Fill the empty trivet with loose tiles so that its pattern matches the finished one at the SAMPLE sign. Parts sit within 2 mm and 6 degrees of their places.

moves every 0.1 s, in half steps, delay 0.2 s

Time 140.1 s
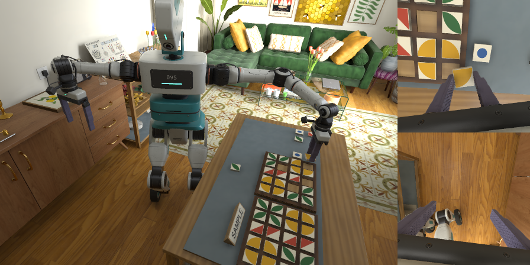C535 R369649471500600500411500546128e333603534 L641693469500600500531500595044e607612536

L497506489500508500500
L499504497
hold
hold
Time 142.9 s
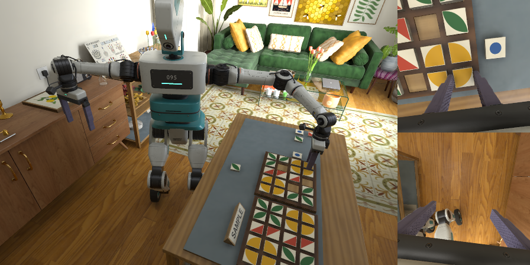C535 R369649471500600500411500546128e333603534 L640697467500600500537500593047e607613532

L469478499
L442488497
L410494498500498500500
L382498498500496500500
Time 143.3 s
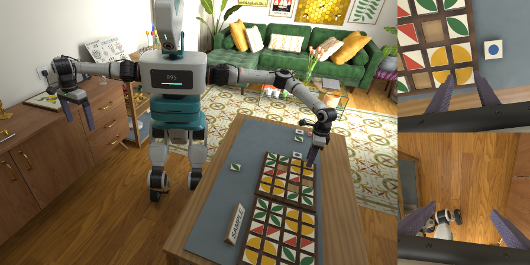C535 R369649471500600500411500546128e333603534 L635693467500600500537500593054e607612536

L370500498500494500500
L367500497
L366502498501496503500
L364502497501494503500
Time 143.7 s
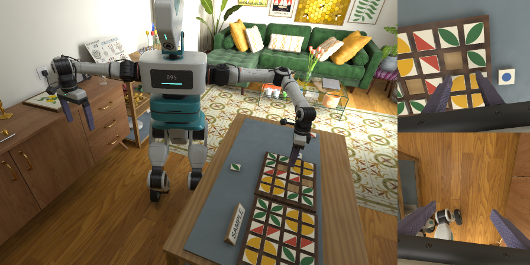C535 R369649471500600500411500546128e333603534 L610692466501600500534500594055e607612540

L365504496501494503500
L364506497501496503500
L367510497501496503500e494502437
Re501494503 L371514497501496503500e488496427
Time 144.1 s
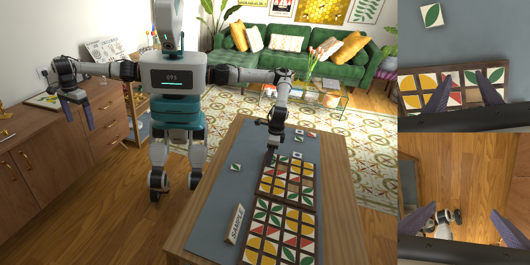C535 R369649471500600500411500546128e333603534 L577693465501600500530500595055e607612533

L386514498e486496426
L410510498499498502500e485500437
L444506498e488500459
L472504501501498503500
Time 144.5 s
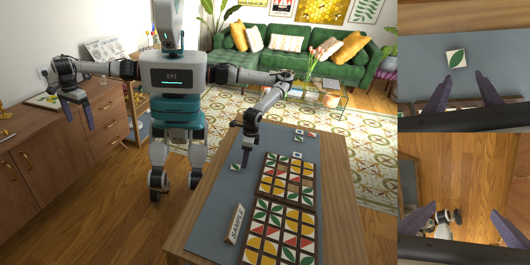C535 R369649471500600500411500546128e333602534 L553696465501600500528500596055e604612517

L488502500
hold
hold
hold
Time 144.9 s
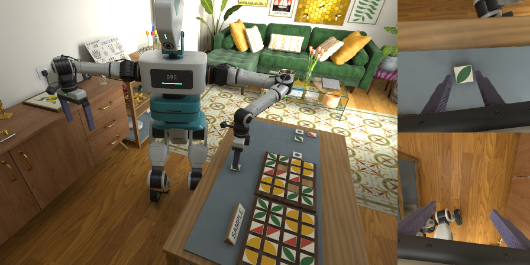C535 R369649471500600500411500546128e333602534 L549696465500600500527500596055e603612514

L502512501
L502524501
L502528501
L500524500500500500486
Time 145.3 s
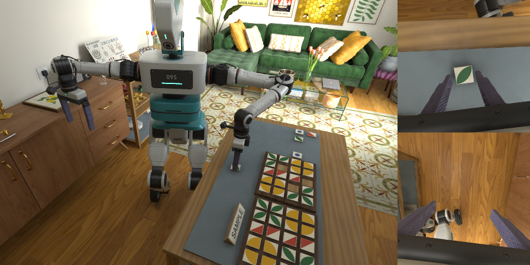C535 R369649471500600500411500546128e333602534 L549699465500600500527500596055e603613514

L500514500
L500506500
hold
hold
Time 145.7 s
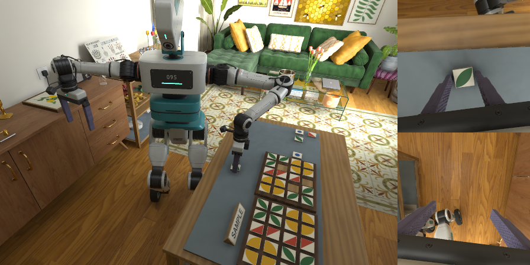C535 R369649471500600500411500546128e333602534 L549702465500600500527500596044e602613513

hold
L500500500498500499496
hold
L500500500500500500500
hold
